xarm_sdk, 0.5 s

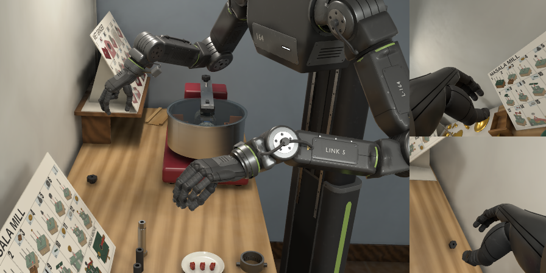R 432 -304 253, 0 -7 -100, 100 0 0, 44, tips 13 11 104, 20 67 105, 5 68 105, -8 34 56, -18 33 50. L 501 310 303, 57 0 -82, -82 0 -57, 22, tips 12 -22 104, 18 -57 106, 3 -57 106, -11 -58 102, -23 -59 92. Base. Camera 860 1042 795, -43 -81 -40, -89 45 5
right.set_servo_cartesian([431.9, -304.1, 253.2, 179.9, 4.2, 90.1])
right.set_gripper_position(464)
right.move_thumb(12.7, 11.1, 104.5)
right.move_index(20.1, 67.5, 105.4)
right.move_middle(4.9, 68.0, 105.3)
right.move_ring(-8.3, 34.0, 55.6)
right.move_little(-18.1, 33.1, 50.2)
left.set_servo_cartesian([501.1, 309.6, 303.3, -144.9, 0.2, -90.0])
left.set_gripper_position(237)
left.move_thumb(12.5, -21.8, 104.2)
left.move_index(18.2, -56.6, 105.6)
left.move_middle(2.8, -57.2, 105.6)
left.move_ring(-10.7, -57.6, 102.5)
left.move_little(-22.9, -59.1, 91.9)
base.move(0.0, 0.0, 0.0)

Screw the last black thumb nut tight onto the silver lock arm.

right.set_servo_cartesian([447.0, -323.4, 228.8, 186.3, 0.1, 67.3])
right.set_gripper_position(468)
right.move_thumb(12.8, 10.8, 104.5)
right.move_index(20.1, 67.6, 105.4)
right.move_middle(4.9, 68.1, 105.3)
right.move_ring(-8.3, 34.0, 54.9)
right.move_little(-17.6, 32.9, 49.5)
left.set_servo_cartesian([500.9, 309.8, 303.4, -144.9, 0.2, -90.0])
left.move_index(18.1, -56.3, 105.5)
left.move_middle(2.9, -56.9, 105.5)
left.move_little(-23.5, -59.2, 91.9)
